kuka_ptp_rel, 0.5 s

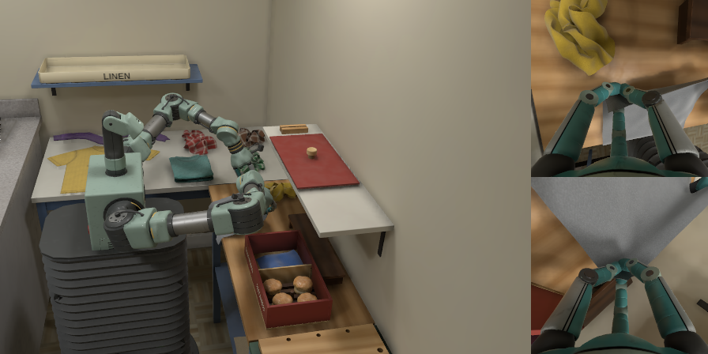R joints 106 22 -105 106 -118 54 -135, 545 54 102, 38 49 -78, 69 41 59, 0, tips 0 -4 147, 8 1 148, -5 7 148. L joints 119 57 -118 113 -109 66 -22, 538 267 103, 42 -21 -89, 41 -83 39, 0, tips 0 7 148, 7 -1 148, -8 -6 149. Torso joints 210. Base. Camera 127 -1540 1156, 22 85 -49, 97 -22 4

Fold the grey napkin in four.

R: PTP_REL {A1 -0.01, A2 -0.99, A3 -0.30, A4 -3.64, A5 0.80, A6 -0.51, A7 -2.61}
R: GRIP(32.3)
L: PTP_REL {A1 -1.36, A2 -1.36, A3 0.84, A4 -3.01, A5 0.07, A6 -1.40, A7 -0.85}
L: GRIP(32.7)
